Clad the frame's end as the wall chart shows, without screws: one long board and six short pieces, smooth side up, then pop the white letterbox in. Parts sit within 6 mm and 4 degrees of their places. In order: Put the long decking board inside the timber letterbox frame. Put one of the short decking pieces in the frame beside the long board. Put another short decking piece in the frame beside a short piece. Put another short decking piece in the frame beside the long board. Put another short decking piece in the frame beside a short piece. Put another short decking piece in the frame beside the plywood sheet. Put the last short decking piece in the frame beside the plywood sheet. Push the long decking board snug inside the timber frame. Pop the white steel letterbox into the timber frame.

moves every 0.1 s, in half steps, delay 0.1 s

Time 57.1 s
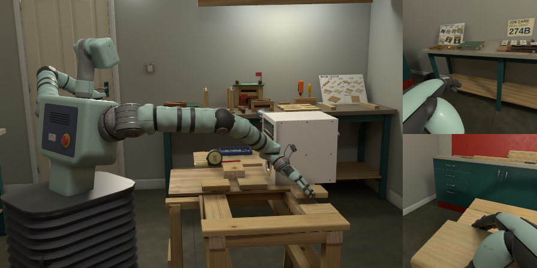C512 R597636603564577503504500400081t513494605i518593602m504593604e516566587 L331597761454579541567500575081t513531589i517390590m503389591e323530715

Rt501536500i499476504m500481502
hold
hold
R498496502
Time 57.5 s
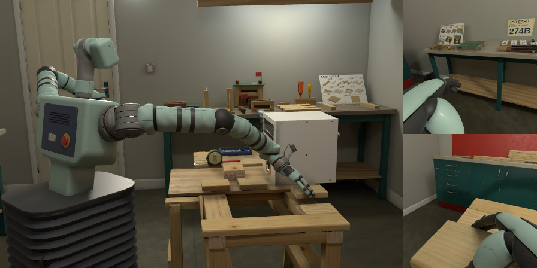C512 R597636604564577503505500400081t513494604i518592602m503592604e516566587 L331597761454579541566500575081t513531589i517390590m503389591e323530715

R496496501
R496496501
hold
hold
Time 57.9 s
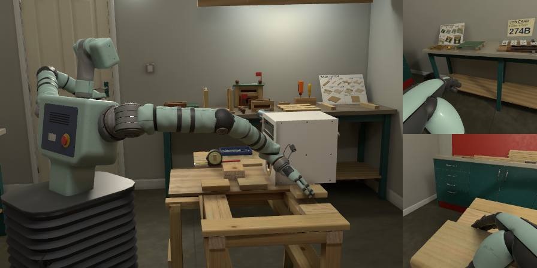C512 R596636604564577503505500400081t513494604i518592602m503592604e516566587 L331597761454579541566500575081t513531589i517390590m503389591e323530715

hold
R497514497502500498500
R495530495503502495500
R497532495
R499526496
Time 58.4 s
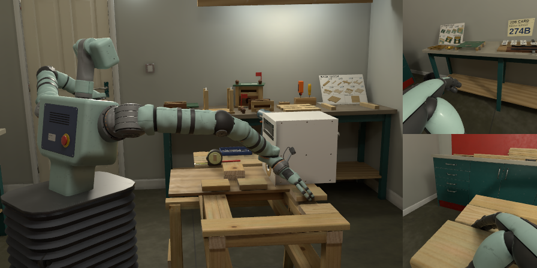C512 R596640604565576504504502400081t513494604i518592602m503592604e516569588 L331597761454579541566500575081t513531589i517390590m503389591e323530715

R497514497
hold
hold
hold
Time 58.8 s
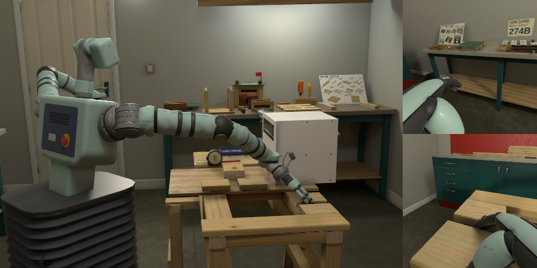C512 R596644603566575504504502400081t513494604i518592602m503592604e515572589 L331597761454579541567500575081t513531589i517390590m503389591e323530715

R498498500
hold
Rt501519502i499489503m500491501
Rt500499500i499500500m499500500
Ri500501500m500501500
